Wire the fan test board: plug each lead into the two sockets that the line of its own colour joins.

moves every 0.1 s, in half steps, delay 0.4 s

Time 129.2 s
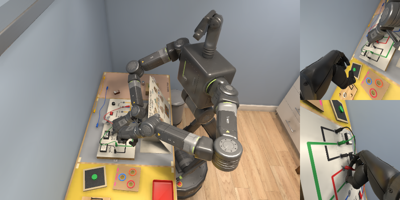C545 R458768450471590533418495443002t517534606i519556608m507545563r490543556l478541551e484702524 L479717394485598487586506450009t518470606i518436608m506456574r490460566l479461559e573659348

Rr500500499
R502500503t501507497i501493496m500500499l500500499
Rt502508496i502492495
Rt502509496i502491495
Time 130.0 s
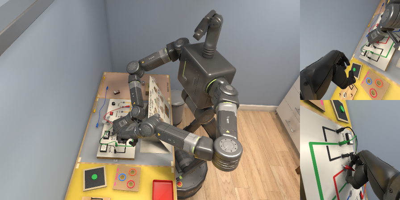C545 R458769450471590533418495443001t517534606i519556608m507545563r490543556l478541551e484703524 L479717394485598487586506450009t518470606i518436608m506456574r490460566l479461559e573659348

R495478508487500490500e489484528
R493458516477500481500t501508497i501492496e483474557
R492450526472500477500t501507497i501493496e486474577
R499452533472500477500t501504499i500495498e494478581
R505462542473500479500t501505498e500482584
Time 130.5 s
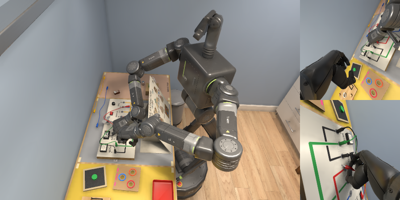C545 R458769450473591532418495443001t517535606i519556608m507545563r490543556l478541551e483701526 L479717394485598487586506450009t518470606i518436608m506456574r490460566l479461559e573659348

R510470548474500481500t501504498
R516482553477500481500t501505498m500500501r500500501l500500501
R520490556481500484500
R520502556484500486500
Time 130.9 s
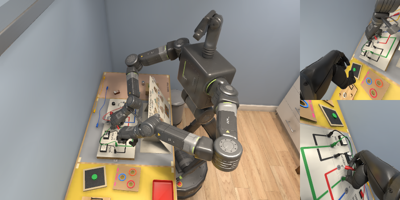C545 R458760455488598513417497444002t517534607i519556608m507545563r490543556l478541551e481697543 L479716394485598487586507450009t518470606i518436608m506456574r490460566l479461559e573659348

R521512553485500488500
R522524547487500490500
R521534541488500491500
R517542532490500492500
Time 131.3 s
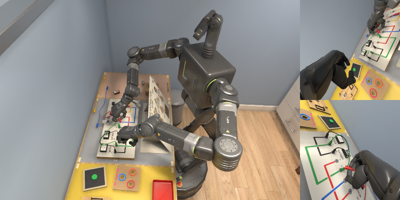C545 R462757465500600497417499444002t517534607i518556609m507545564r490543557l478541552e486695561 L479716394485598487586506450009t518470606i518436608m506456574r490460566l479461559e573659348

R515546524493500493500e518510522
R513544513495500496500e512512509
R510538508496500498500
R508528505
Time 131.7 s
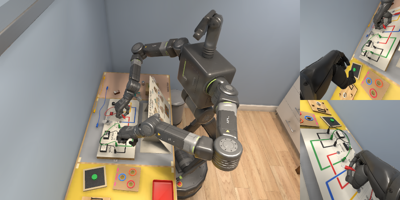C545 R466763475508599488417499444002t517534607i518556609m507545564r490543557l478541552e492697572 L479716394485598486586506450009t518470606i518436608m506456574r490460566l479461559e573659348

R501514502
R501504502
hold
hold
